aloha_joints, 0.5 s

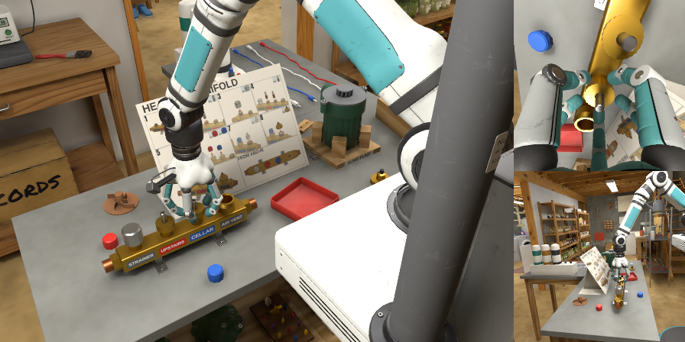R joints -21 42 107 0 30 58, 534 184 106, 1 0 -100, 81 -59 1, 48, tips 0 -32 147, 30 -10 146, 19 26 146, -19 25 146, -31 -10 146. Torso joints 783. Base. Camera -226 468 783, 70 -41 -59, -53 -85 -4
[-0.369, 0.731, 1.875, -0.006, 0.526, 1.007, 0.30, 0.000, -0.032, 0.147, 0.030, -0.010, 0.146, 0.019, 0.026, 0.146, -0.019, 0.025, 0.146, -0.031, -0.010, 0.146, 0.783, 0.000, 0.000, 0.000]

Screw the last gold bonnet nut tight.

[-0.369, 0.732, 1.873, -0.008, 0.527, -0.049, 0.30, 0.000, -0.032, 0.147, 0.030, -0.010, 0.146, 0.019, 0.026, 0.147, -0.019, 0.025, 0.146, -0.031, -0.011, 0.146, 0.783, 0.000, 0.000, 0.000]
